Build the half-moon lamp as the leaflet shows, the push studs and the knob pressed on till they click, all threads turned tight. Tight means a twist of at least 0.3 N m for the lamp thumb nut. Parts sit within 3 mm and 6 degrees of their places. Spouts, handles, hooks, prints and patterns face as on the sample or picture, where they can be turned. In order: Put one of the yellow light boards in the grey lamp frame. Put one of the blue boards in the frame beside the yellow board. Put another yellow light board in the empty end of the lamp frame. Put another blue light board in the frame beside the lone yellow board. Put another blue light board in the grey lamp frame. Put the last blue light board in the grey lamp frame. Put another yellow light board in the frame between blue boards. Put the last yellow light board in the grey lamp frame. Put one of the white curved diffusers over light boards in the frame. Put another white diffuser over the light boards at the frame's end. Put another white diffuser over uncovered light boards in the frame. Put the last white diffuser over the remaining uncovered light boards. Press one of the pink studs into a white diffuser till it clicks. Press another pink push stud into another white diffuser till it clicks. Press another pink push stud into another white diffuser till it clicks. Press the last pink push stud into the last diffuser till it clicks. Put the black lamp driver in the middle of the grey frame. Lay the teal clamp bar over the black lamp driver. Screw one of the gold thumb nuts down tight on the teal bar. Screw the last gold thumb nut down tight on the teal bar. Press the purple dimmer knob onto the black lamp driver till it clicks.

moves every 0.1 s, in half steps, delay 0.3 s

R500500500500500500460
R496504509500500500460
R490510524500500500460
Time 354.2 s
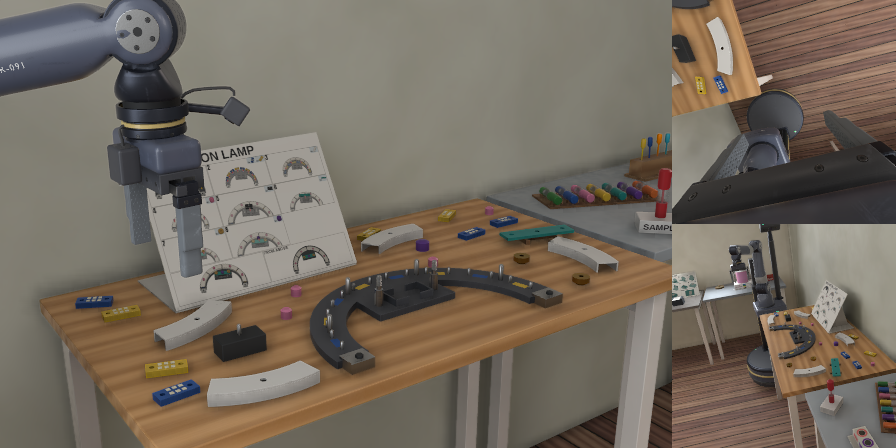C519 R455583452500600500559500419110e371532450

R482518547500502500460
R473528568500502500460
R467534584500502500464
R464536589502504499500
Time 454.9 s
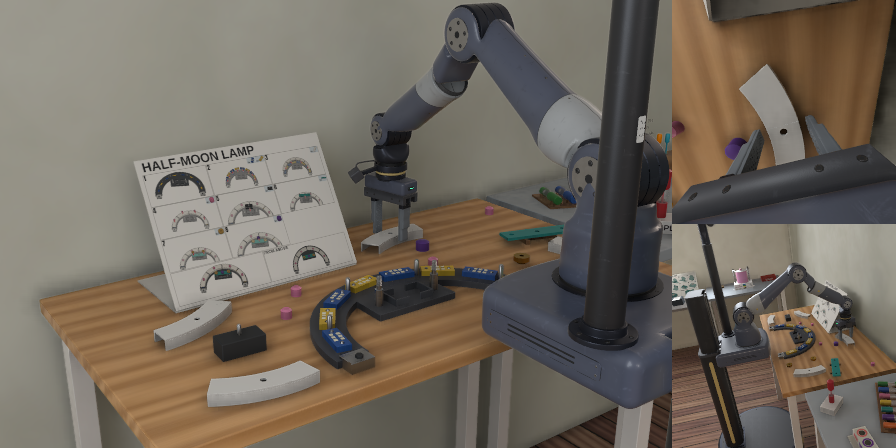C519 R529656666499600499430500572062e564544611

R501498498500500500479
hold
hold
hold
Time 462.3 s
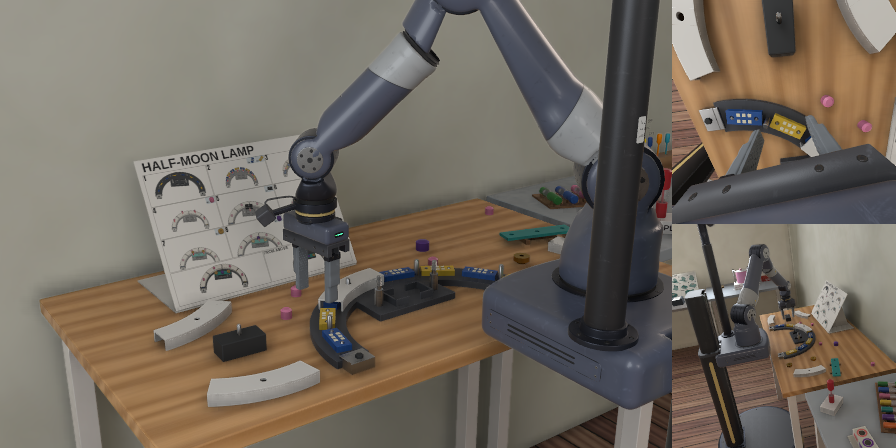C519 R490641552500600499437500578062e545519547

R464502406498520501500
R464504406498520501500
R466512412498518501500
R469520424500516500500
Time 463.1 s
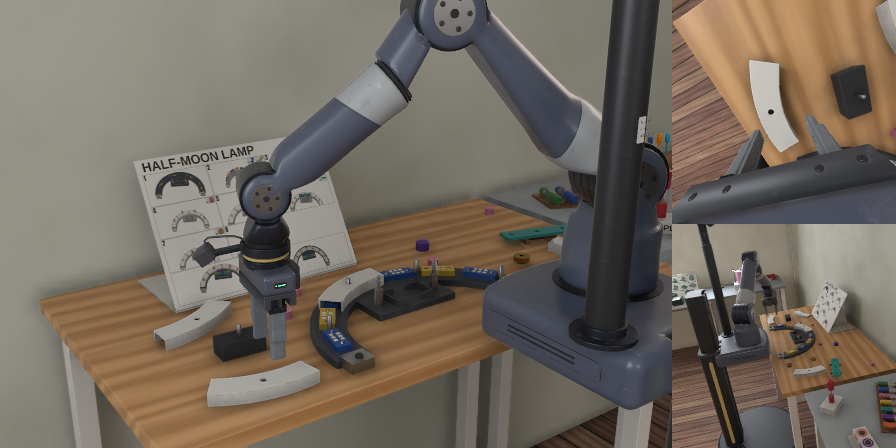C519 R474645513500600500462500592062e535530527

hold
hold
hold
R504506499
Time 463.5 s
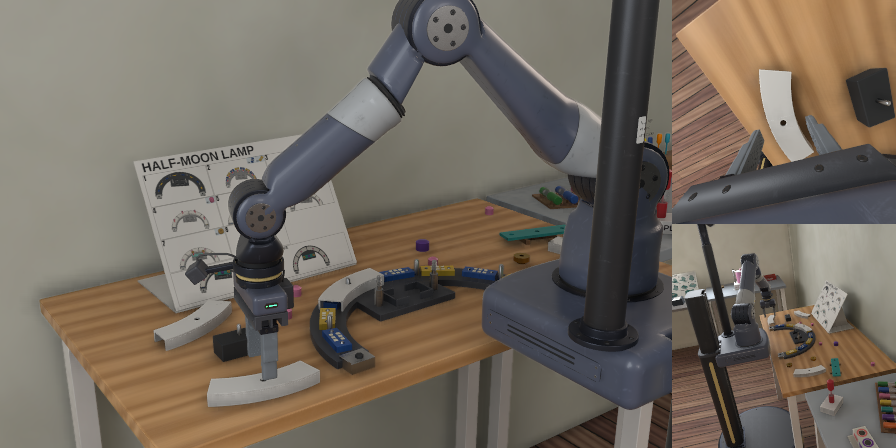C519 R474648511499600500464500593062e534532526

R505514496499498498500
R503528497
R502538499
R502536501
R502524501498498501500
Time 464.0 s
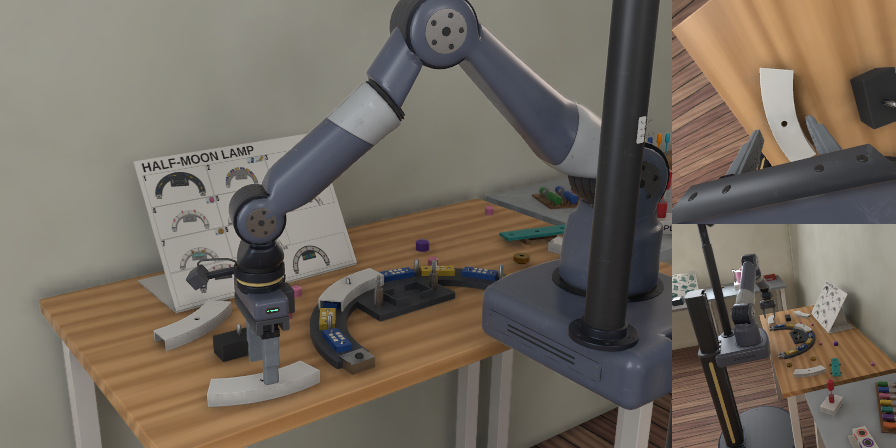C519 R474651510500600500463500593062e533534525

R502510501
R502502501500500500500
hold
R502498499500500500479
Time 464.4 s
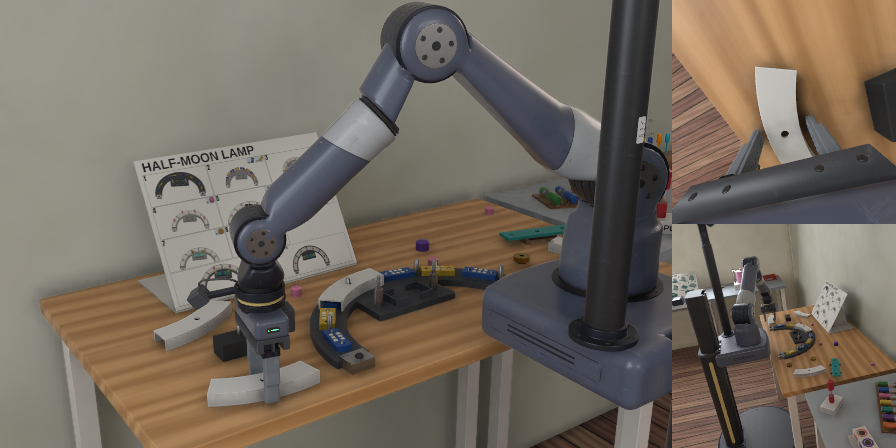C519 R474657510500600499463501593062e531537525

hold
hold
hold
hold
hold
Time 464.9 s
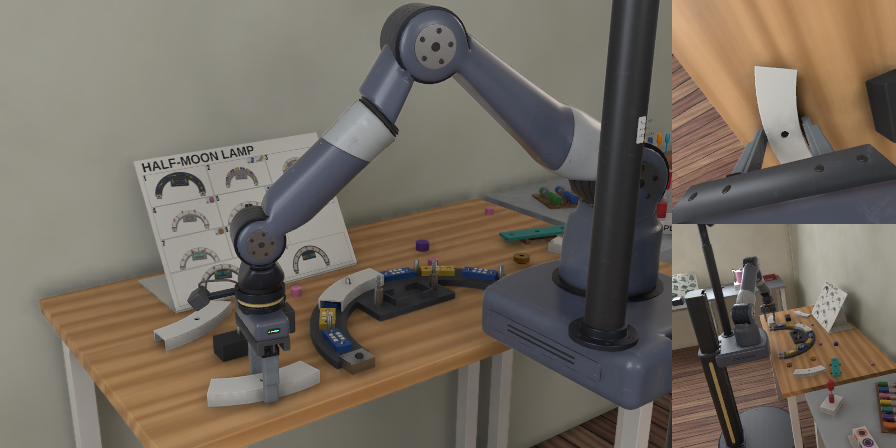C519 R474657510500600499463501593044e531537525

R501498502500500500497
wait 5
R502484499
R502466501500504500500
R506448507501524502500
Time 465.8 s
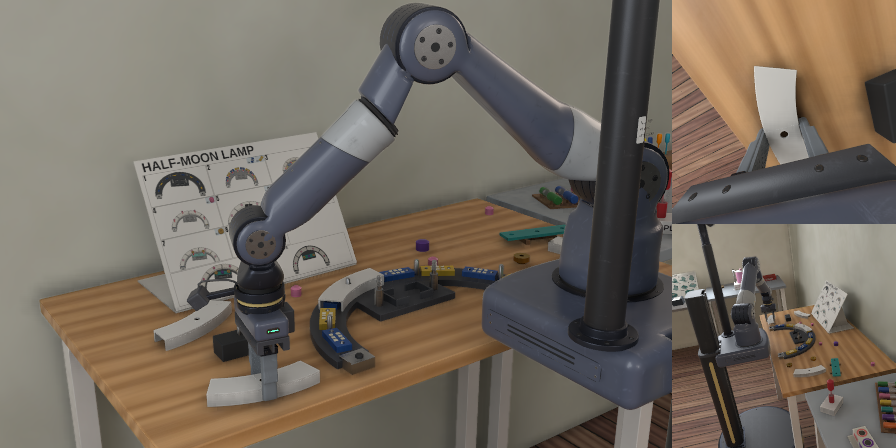C519 R474657510500600499463501593043e530537525

R510438514501546502500
R519440530500558500500
R527450546499566498500
R534464557500568500500
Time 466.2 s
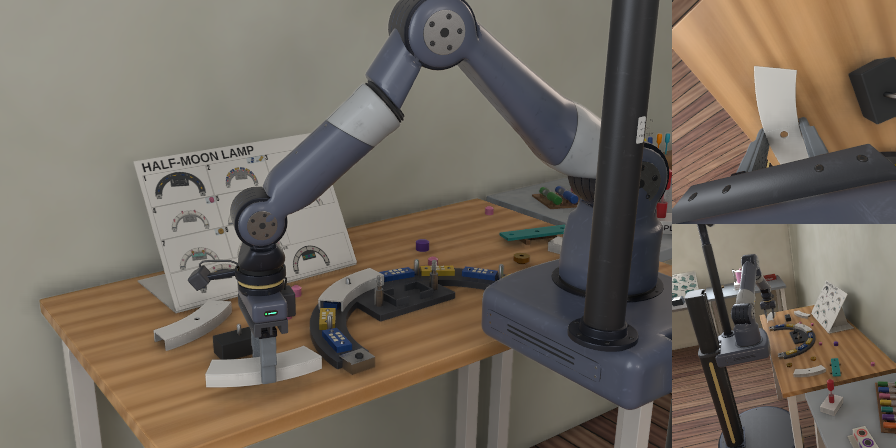C519 R475647512499600499480500598043e535530527

R538474562500570500500
R541486566500570500500
R541494567500568500500
R541498567500568500500
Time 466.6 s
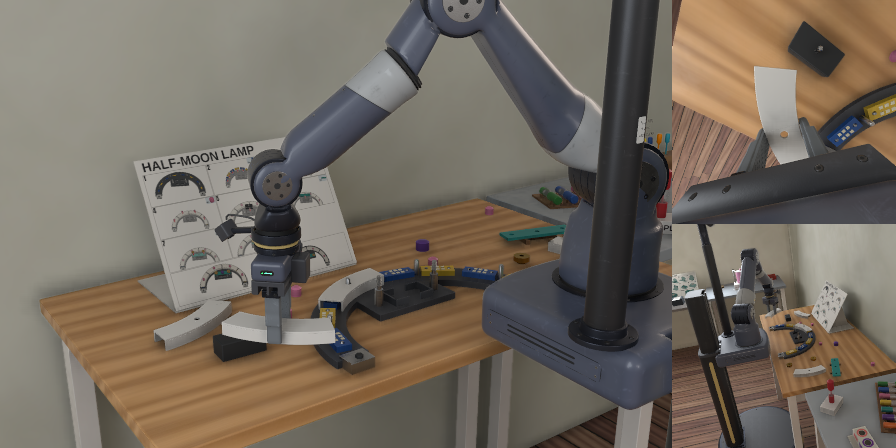C519 R481639523499600499531501595043e542522533

R541500567500570500500
R541504566500570500500
R540510564500568500500
R536522556502562499500
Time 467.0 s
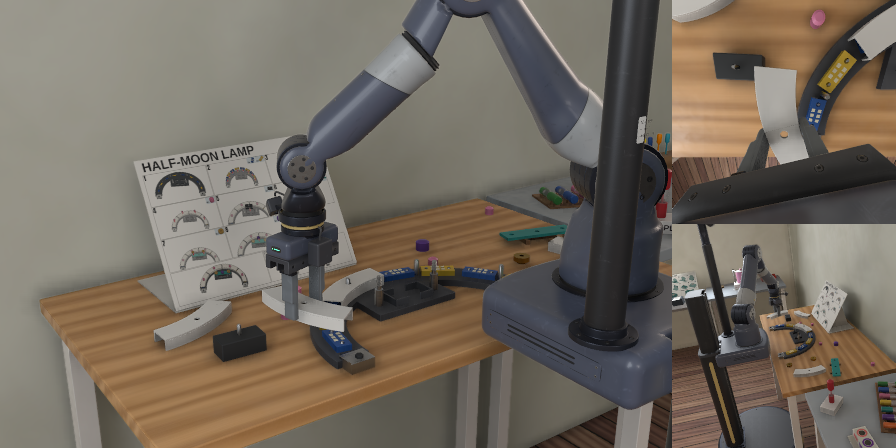C519 R490638538499600500575501566043e547517541

R529534544502554499500
R517538522500534500500
R506532507500514500500
R502518501
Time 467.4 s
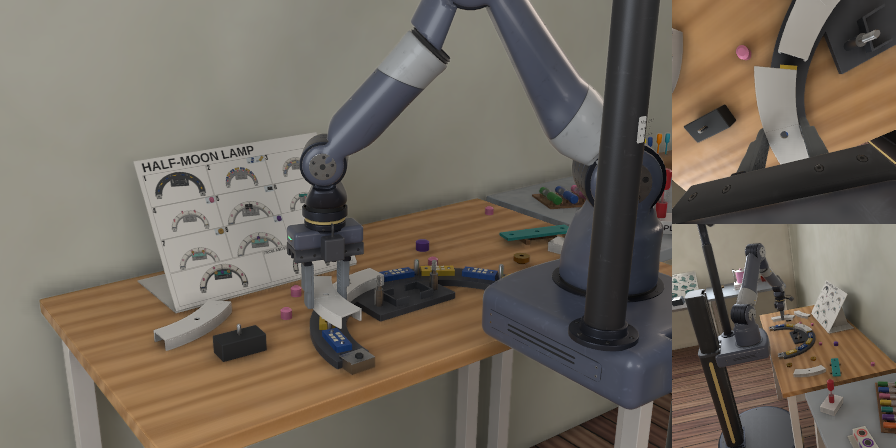C519 R497643550499600500597501524043e547517547

R502504499
hold
R502498499
hold
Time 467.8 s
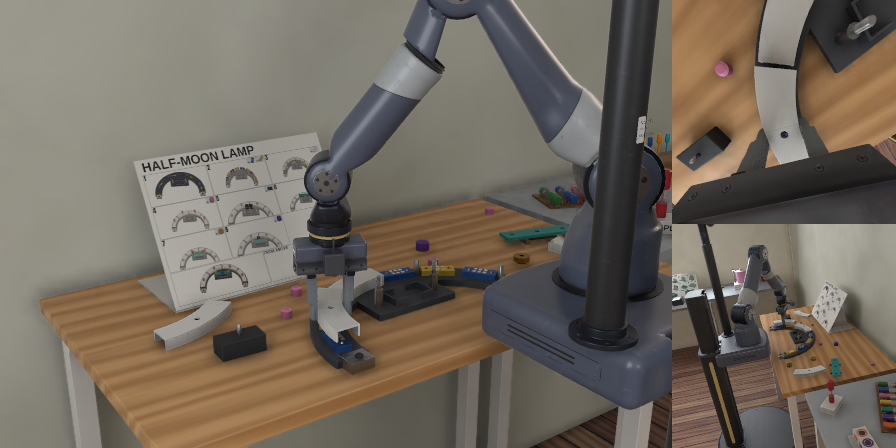C519 R498648551499600500598500518043e545519548

R501502502
R499504502498498501500
R499506502
R500508500
R502508499
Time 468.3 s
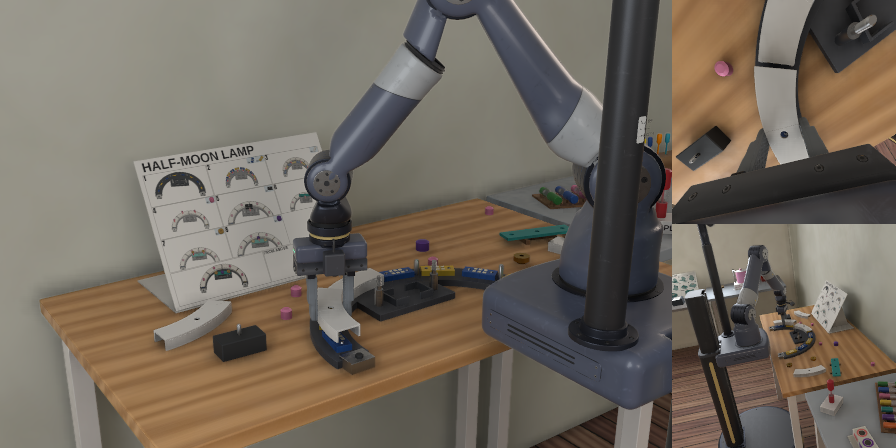C519 R498649552499600500598500518043e544520548

R502508499
R502508499
R502508499
R502508501
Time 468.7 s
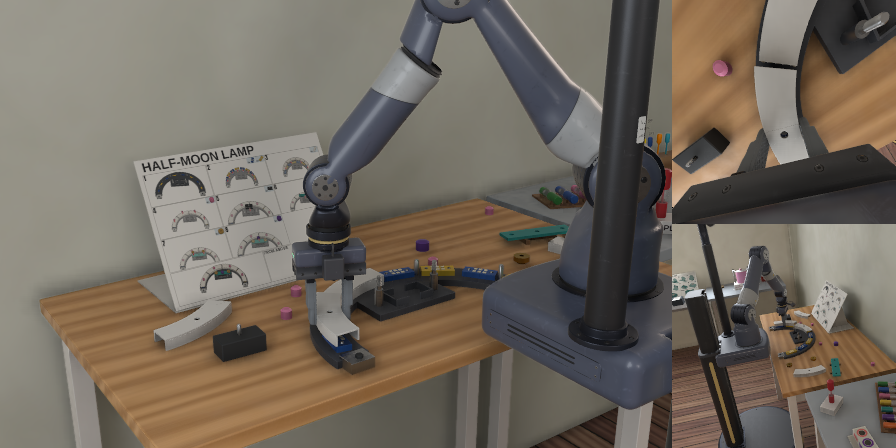C519 R497650552499600500598501519043e543521548

R502508501
R502508499
R502508499
hold
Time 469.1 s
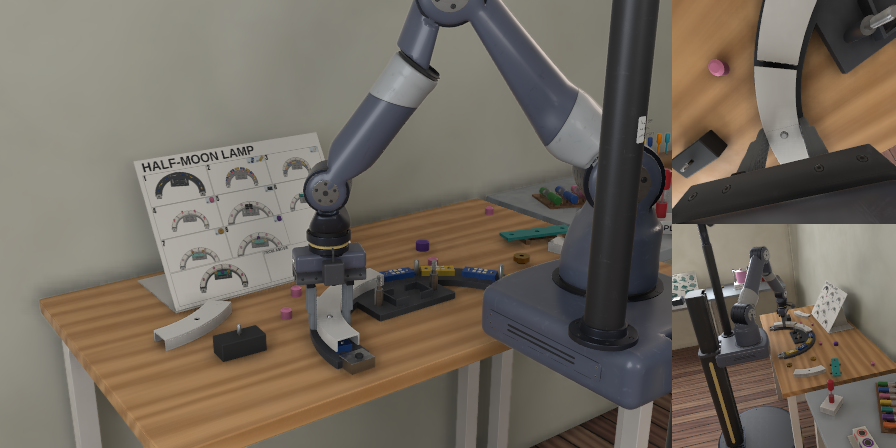C519 R497653552499600500598501519043e541522548

hold
hold
hold
R502500501500500500510
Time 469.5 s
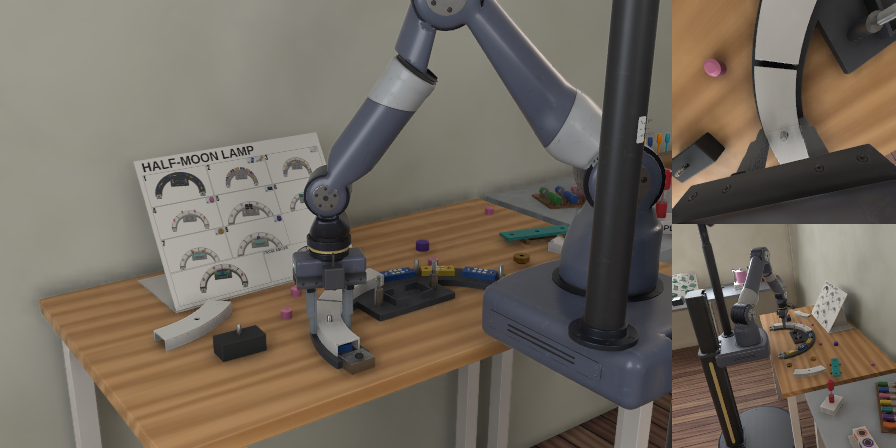C519 R497654552499600500598501519043e541523548

hold
hold
hold
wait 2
R500484500
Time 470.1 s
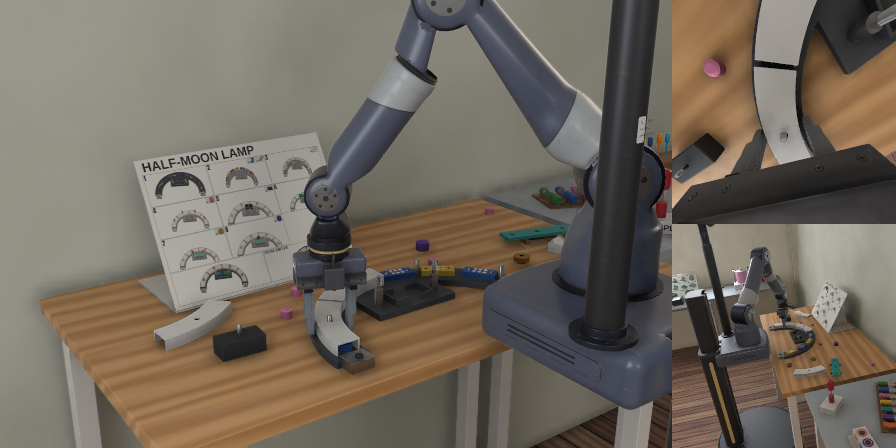C519 R497654552499600500598501519053e541523548

R498468501500502500509
R485452504500512500500
R465446508500520500500
R441456512500528500500
R422474517500532500500
R412486520500534500500
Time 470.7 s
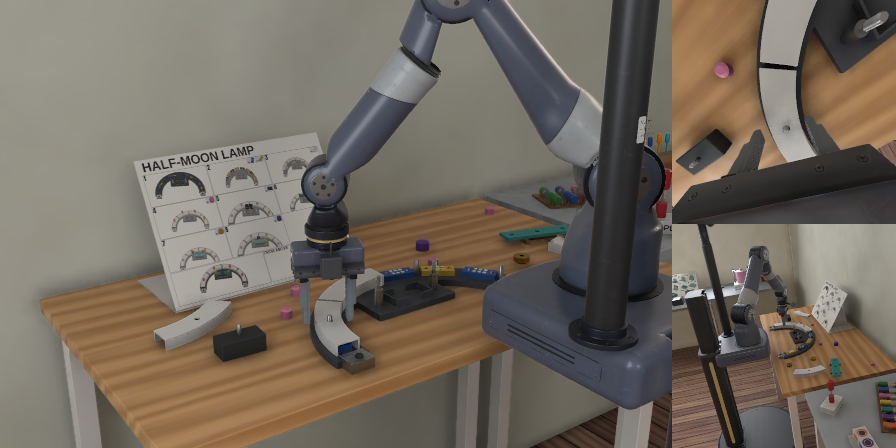C519 R495646552499600500599501513062e544519548

R410494520500534500500
R410498520501534502500
R410500520501534502500
R412502520501534502500
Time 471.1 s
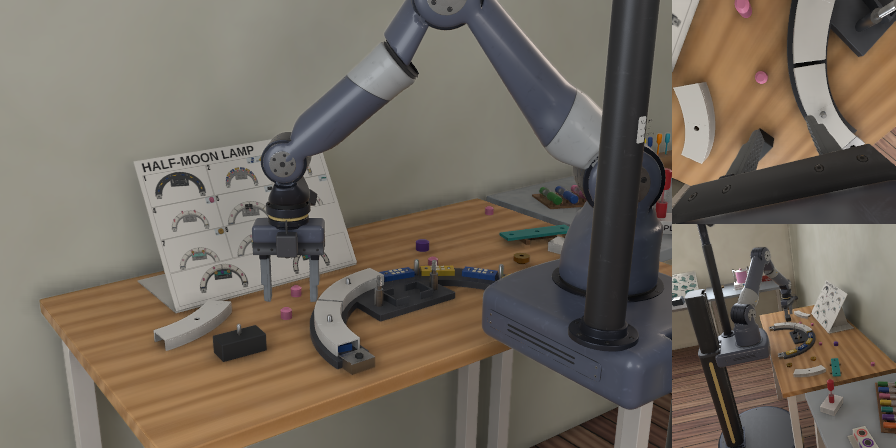C519 R477641556500600500599500489062e537527550

R412506518501534502500
R417514516500532500500
R429522515500528500500
R453524511501522502500
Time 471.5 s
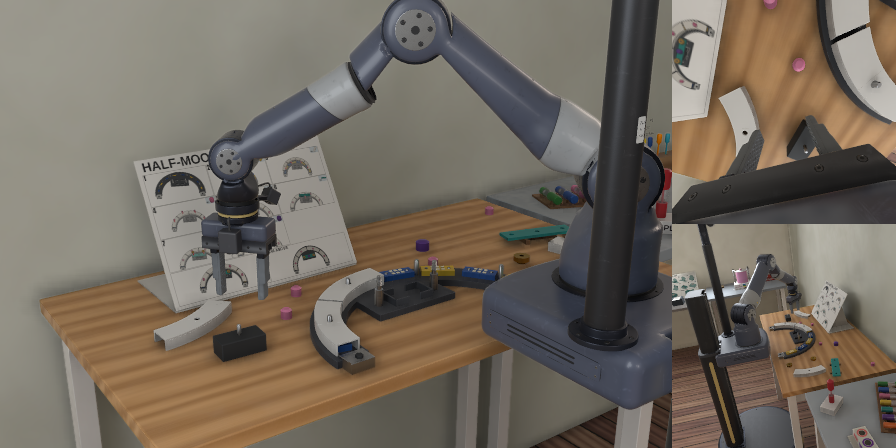C519 R457642560500600500593500463062e527541552

R476522504501514502500
R492512502
hold
hold
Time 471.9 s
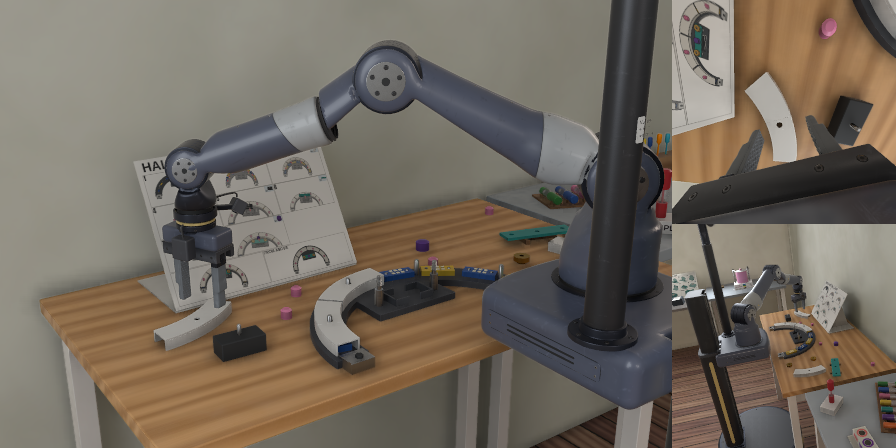C519 R443647563500600500584500446062e520555553

hold
hold
hold
R504496499
hold
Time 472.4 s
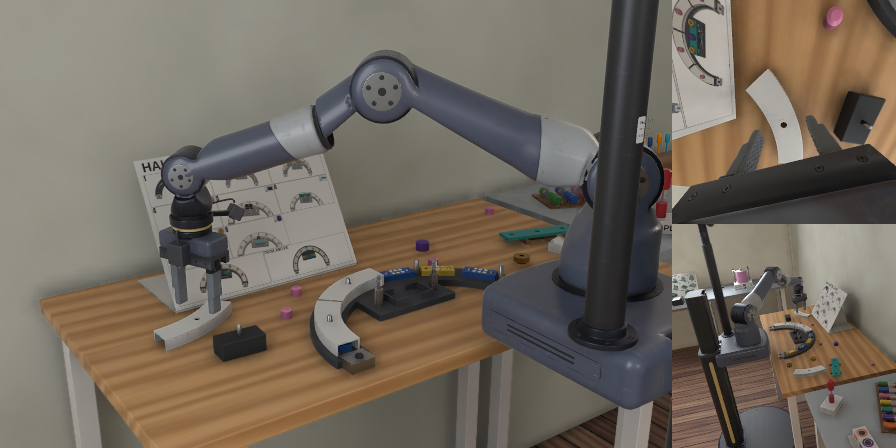C519 R443648563500600500584500445062e520556553

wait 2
R499506496
R496514495500498500500
R499528496500496500500
R501538498501496502500
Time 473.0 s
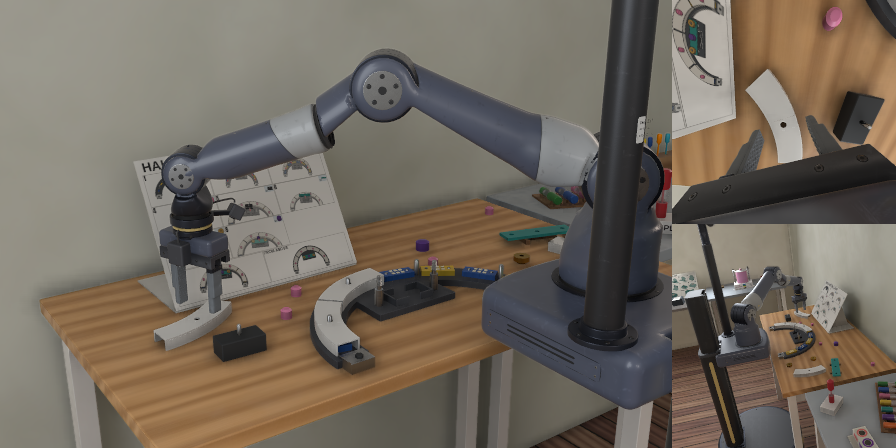C519 R443648563500600500584500445062e520556553

R502534499501496502500
R502524499500498500500
R502510499
hold
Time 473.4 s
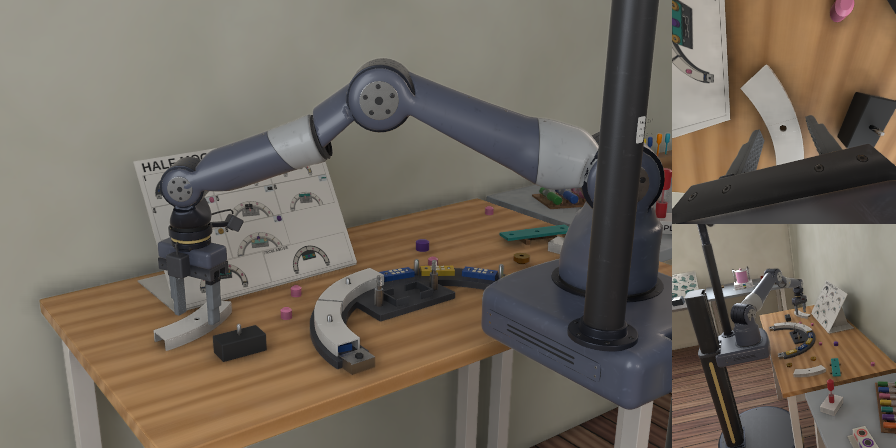C519 R442655562500600500585500447062e518561553

hold
R502496501500500500478
hold
R502498499
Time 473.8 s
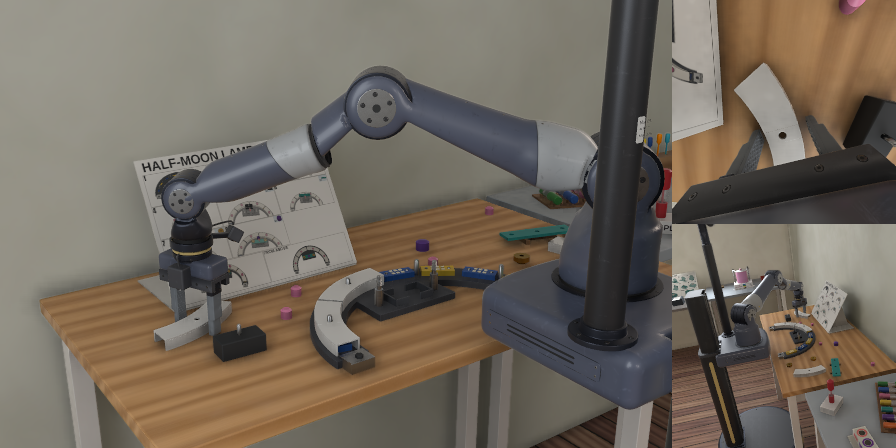C519 R442657562500600500585500448062e518562553

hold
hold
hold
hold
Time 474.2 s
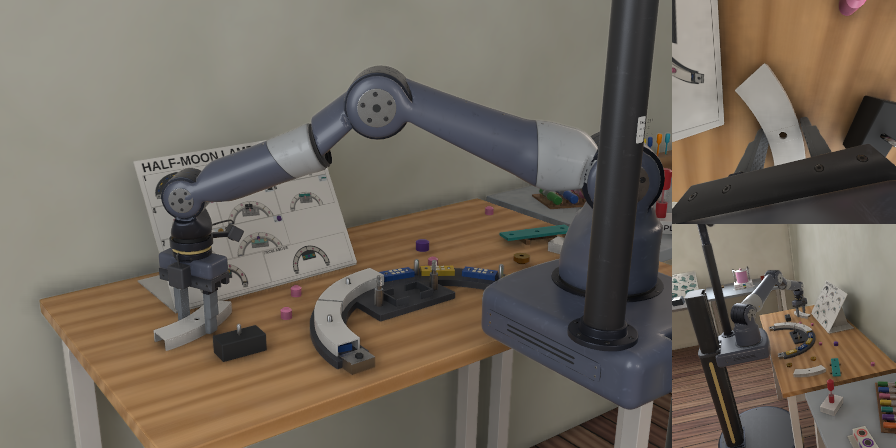C519 R442657562500600500585500448044e518562553

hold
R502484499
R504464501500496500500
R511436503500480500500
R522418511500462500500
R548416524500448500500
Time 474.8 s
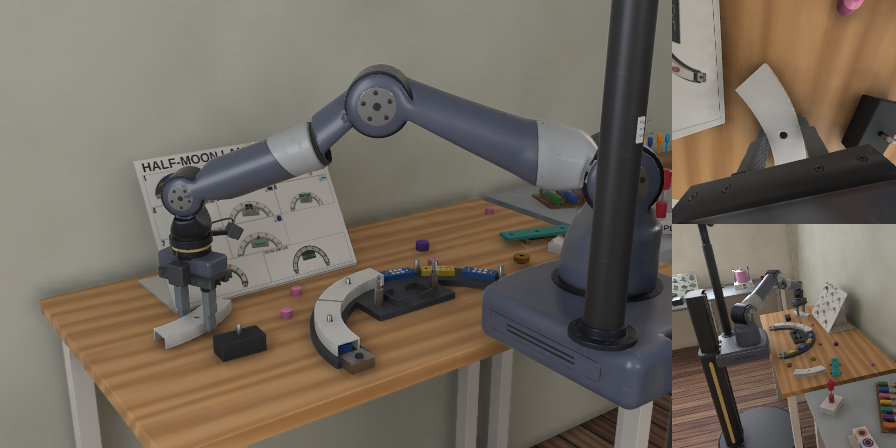C519 R442654562500600500586500449043e519560553

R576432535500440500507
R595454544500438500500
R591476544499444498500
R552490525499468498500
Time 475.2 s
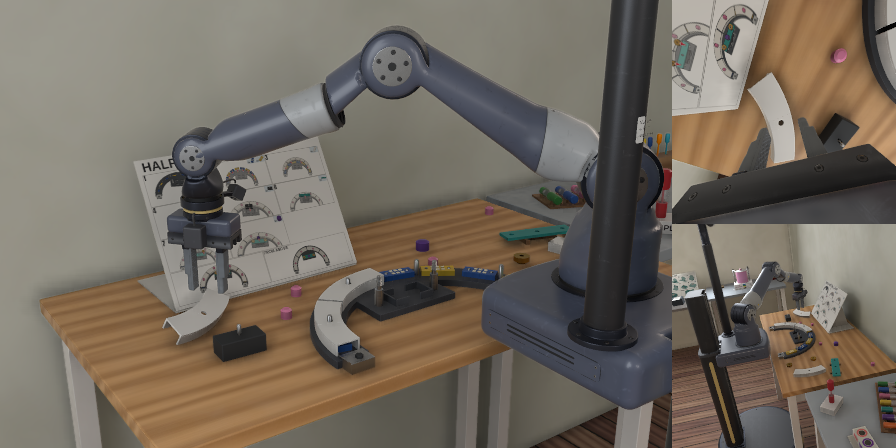C519 R452638567499600500598501483041e527541555

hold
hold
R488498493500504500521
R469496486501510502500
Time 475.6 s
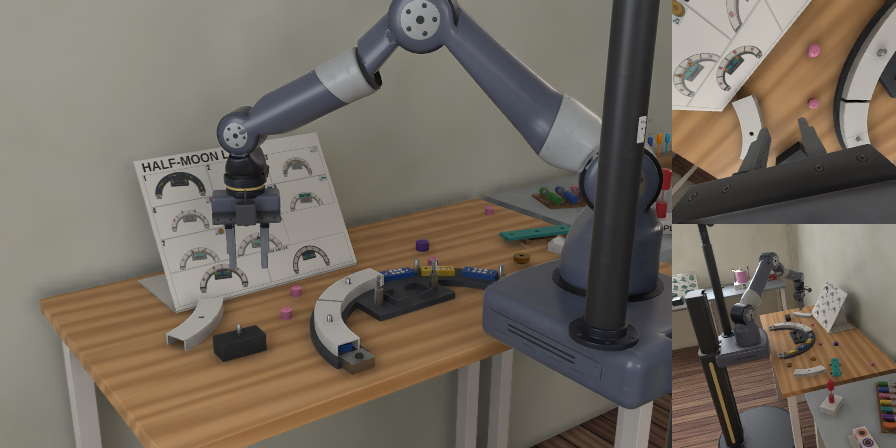C519 R463635573499600500600501509041e534532558

R443500474500520500500
R426508466500528500500
R429534468500530500500
R446558475500528500500
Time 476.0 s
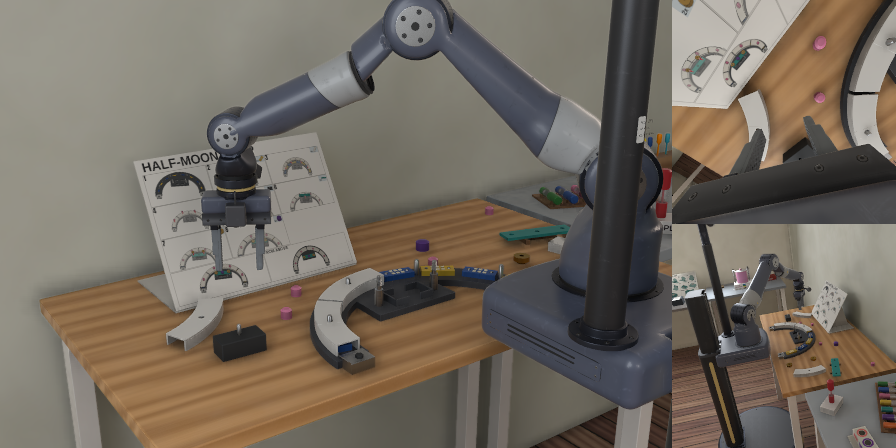C519 R456634570499600500600501500062e530537556

R472558487500522500500
R492540494501514502500
R499518498
R502504499
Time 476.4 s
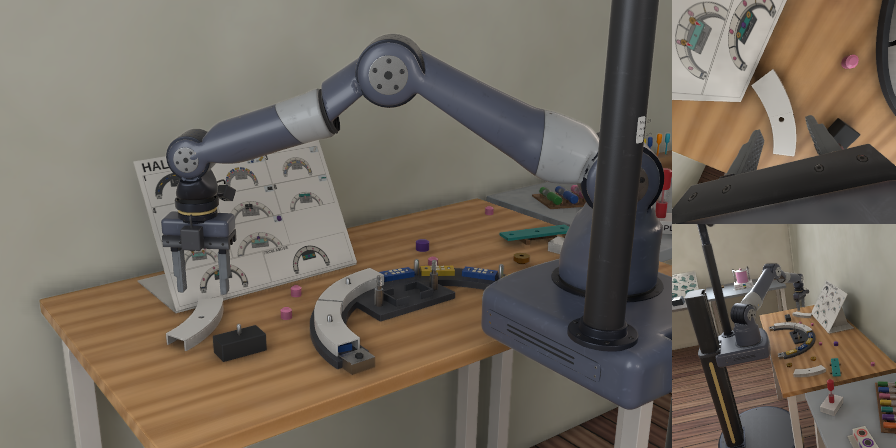C519 R444645564501600500598499480062e521553554

hold
hold
R502506501500502500500
R504516501
R504530499
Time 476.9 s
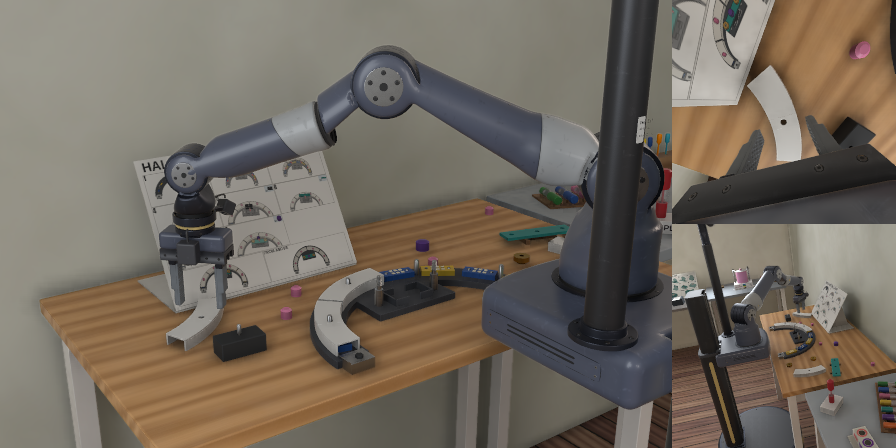C519 R444647564500600500597500478062e521554554

R502538499
R502534499
R502522499
hold
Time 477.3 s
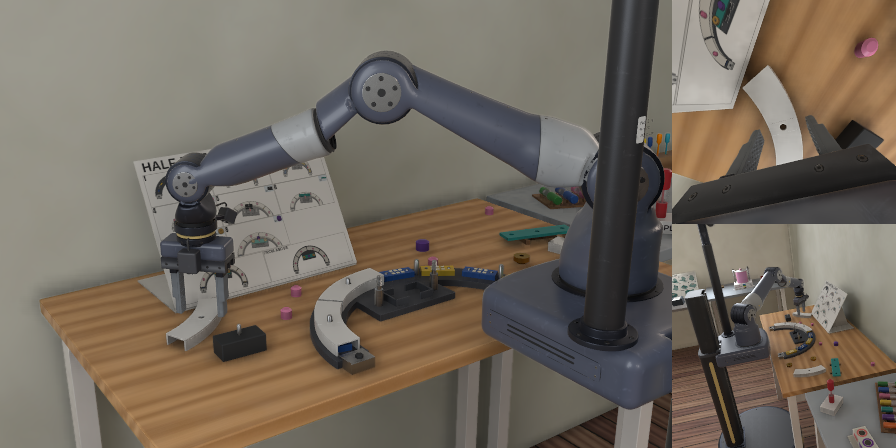C519 R444654564500600500597500477062e519558554

R502502499
R502498499498500501479
hold
hold
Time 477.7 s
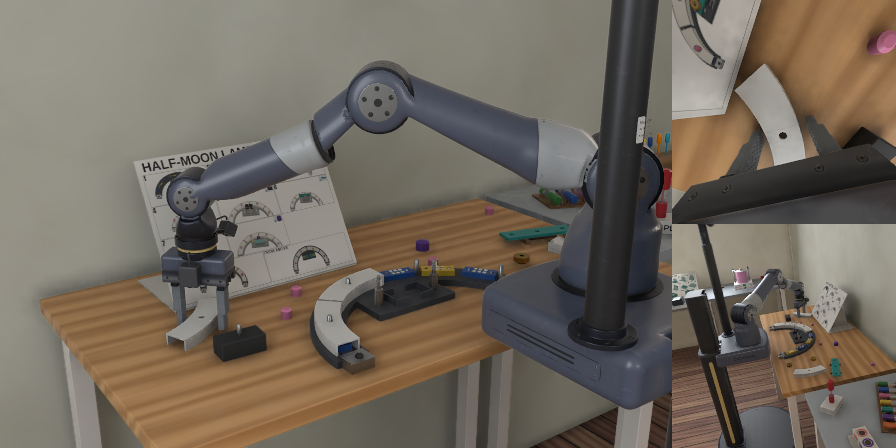C519 R444657564500600500597500477062e519560554

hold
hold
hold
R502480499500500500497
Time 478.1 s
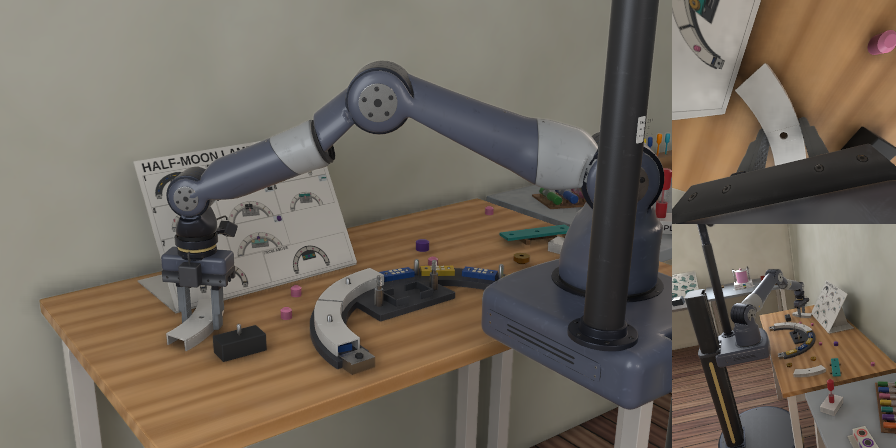C519 R444657564500600499597500477043e519560555

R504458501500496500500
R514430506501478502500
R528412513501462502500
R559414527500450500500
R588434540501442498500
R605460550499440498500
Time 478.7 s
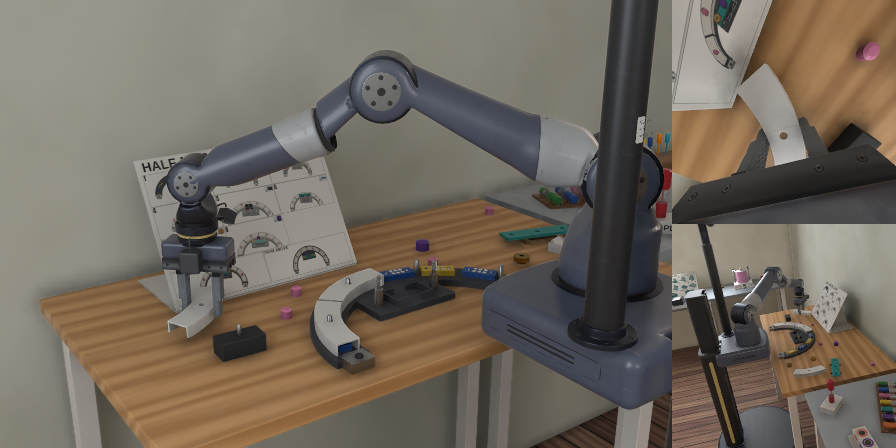C519 R445646565499600499599501488043e523549555

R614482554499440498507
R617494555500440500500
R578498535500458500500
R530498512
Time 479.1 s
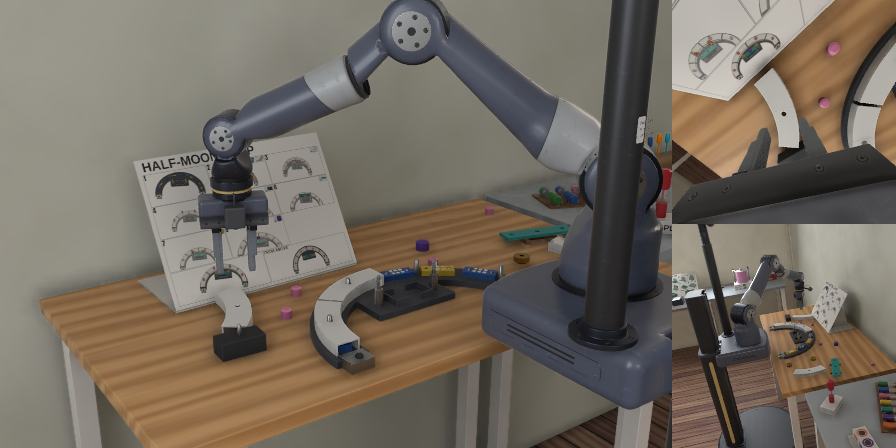C519 R465634574500600499595501531040e537529560

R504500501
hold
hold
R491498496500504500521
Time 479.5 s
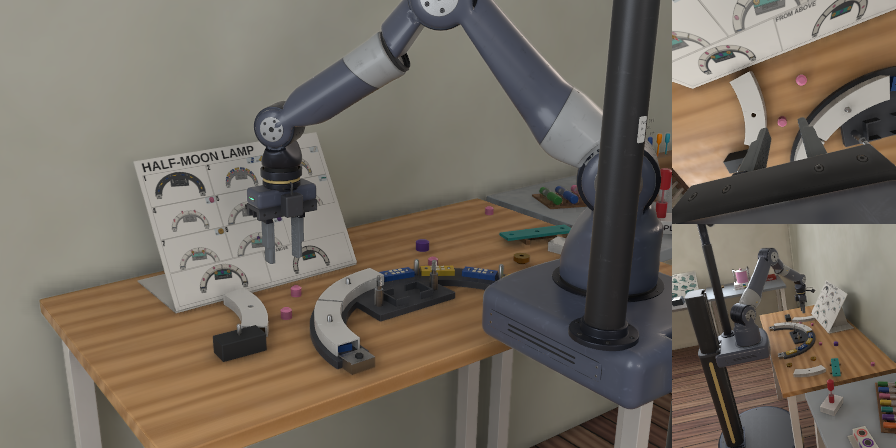C519 R477634581499600499585501553041e542524562

R476500488500508500500
R455506479500514500500
R441514475501518502500
R448538477501520502500
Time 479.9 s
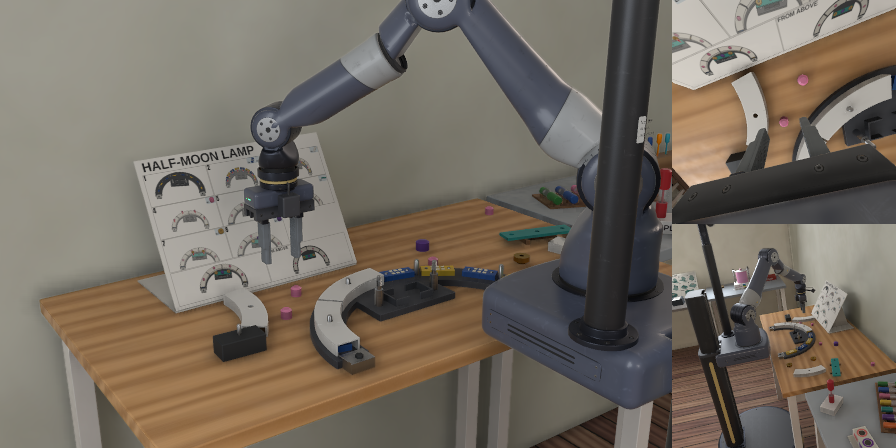C519 R475634579500600499587500550055e540526561

R467558484500520500500
R485552492500516500500
R497534497501510502500
R502514499
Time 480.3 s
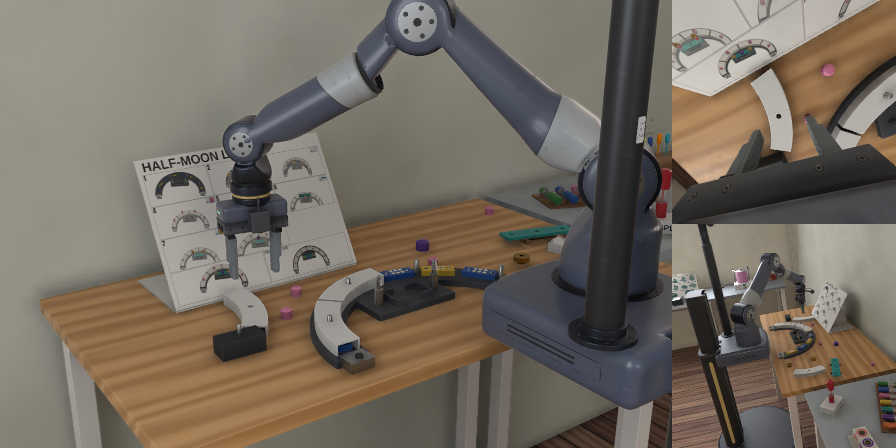C519 R464642575500600500593500537062e532536560

R502504501500502500500
hold
hold
R503506497
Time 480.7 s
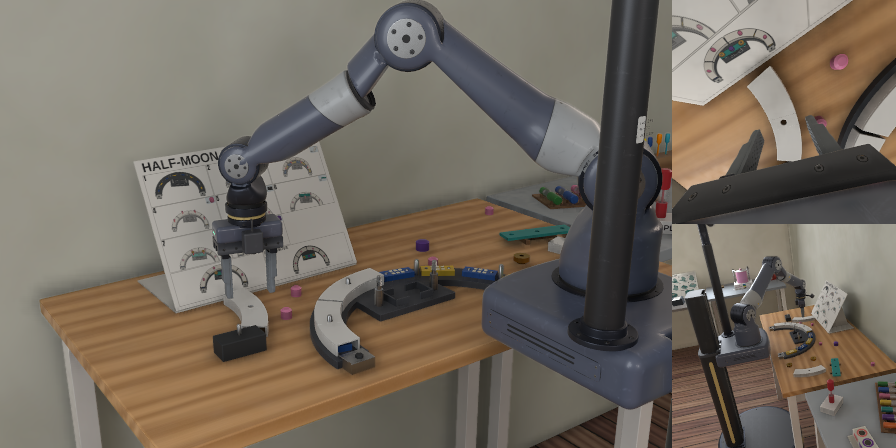C519 R463647574500600500595500532062e530538560

R503516497
R503532497501498502500
R504540499
R502534499
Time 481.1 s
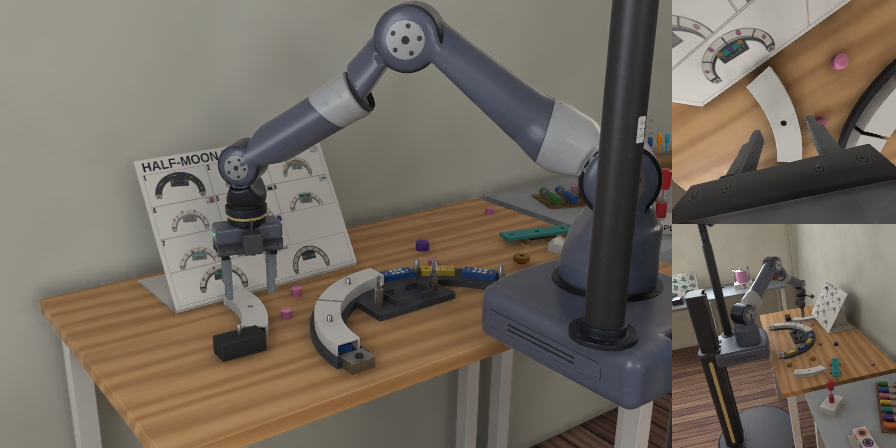C519 R463649574500600500595500532062e529539560

R502522499
R502510499
hold
hold
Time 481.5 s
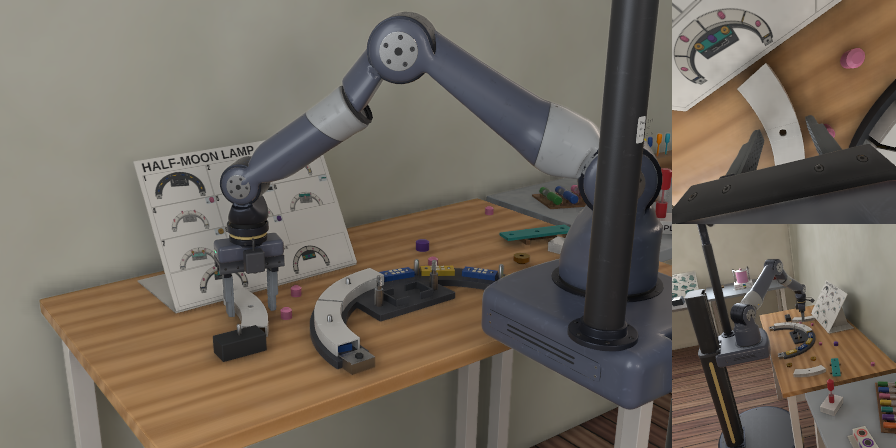C519 R463657574499600500594501533062e527543560

R502498499500500500478
hold
hold
hold
hold
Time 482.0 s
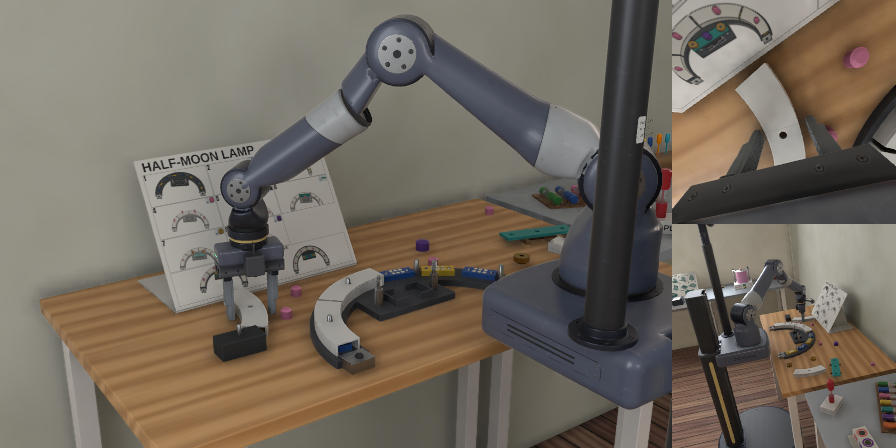C519 R463657574499600500594501533053e527544560

hold
R502498501500500500496
hold
hold
R504498499
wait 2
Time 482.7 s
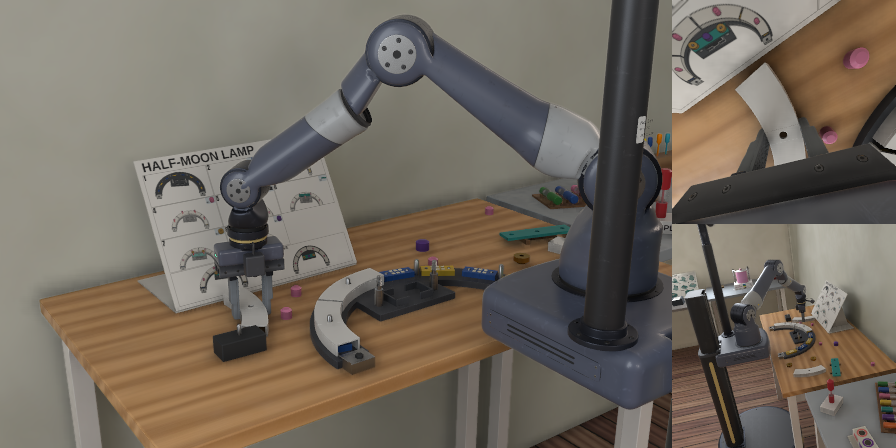C519 R463657574499600500594501533043e527544560

hold
R502482499
R502462499500496500500
R509438504500486500500
R519424509500474500500
R538424517500466500500
R554436525500464500500
